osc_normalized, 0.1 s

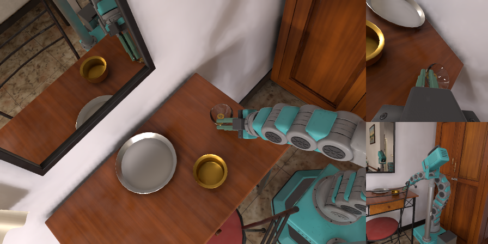R 477 149 790, 69 22 -69, 60 -70 39, 8. Camera 202 403 1687, 38 -18 -91, -71 -69 -16

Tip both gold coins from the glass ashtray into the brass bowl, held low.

[0.000, 0.000, 0.000, 0.000, 0.000, 0.000, 1.00]
